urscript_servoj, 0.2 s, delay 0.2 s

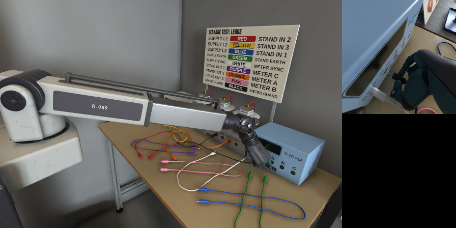R joints 37 77 257 -11 -50 74, 713 -492 35, 41 23 -88, -8 -95 -29, 0, tips 18 36 104, 20 59 103, 7 32 69, -8 28 64, -18 31 56. Torso joints 702. Base. Camera -77 -676 557, 69 62 -38, 67 -74 1
servoj([0.6405, 1.3462, 0.257, -0.1902, -0.8731, 1.2912])
rq_move(255)
set_thumb([0.018, 0.036, 0.104])
set_index([0.020, 0.059, 0.103])
set_middle([0.007, 0.032, 0.069])
set_ring([-0.008, 0.028, 0.064])
set_little([-0.018, 0.031, 0.056])
set_torso([0.702])
set_base([0.000, 0.000, 0.0000])

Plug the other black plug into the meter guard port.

servoj([0.6343, 1.3486, 0.266, -0.1931, -0.8763, 1.2983])
set_thumb([0.019, 0.045, 0.100])
set_index([0.021, 0.050, 0.098])
set_middle([0.007, 0.033, 0.070])
set_ring([-0.008, 0.028, 0.062])
set_little([-0.017, 0.031, 0.057])
set_base([0.000, 0.000, -0.0001])
